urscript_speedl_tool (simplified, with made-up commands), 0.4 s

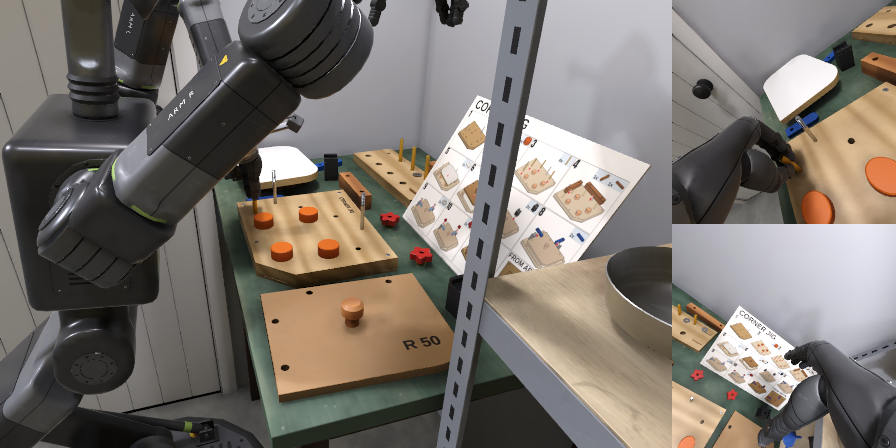R 110 58 752, 0 100 0, 95 0 30, 96, tips 15 -12 123, 21 106 124, 4 106 125, -13 107 122, -28 104 102. L -170 412 916, 6 99 9, 31 6 -95, 0, tips 15 -39 124, 24 -55 126, 6 -51 124, -10 -43 57, -22 -42 52. Base. Camera 492, 0 47 88, 100 -1 0

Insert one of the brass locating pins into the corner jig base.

right: speedl(in_tool([-0.001, -0.001, 0.000, 0.00, 0.00, 0.00]), a=5)
right: rq_move(0)
right: set_thumb([0.000, 0.000, 0.000])
right: set_index([0.000, 0.000, 0.000])
right: set_middle([0.000, 0.000, 0.000])
right: set_ring([0.000, 0.000, 0.000])
right: set_little([0.000, 0.000, 0.000])
left: speedl(in_tool([-0.002, 0.002, 0.018, 0.00, 0.00, 0.00]), a=5)
left: rq_move(255)
left: set_thumb([0.000, 0.000, 0.000])
left: set_index([0.000, 0.000, 0.000])
left: set_middle([0.000, 0.000, 0.000])
left: set_ring([0.000, 0.000, 0.000])
left: set_little([0.000, 0.000, 0.000])
set_base([0.000, 0.000, 0.000])
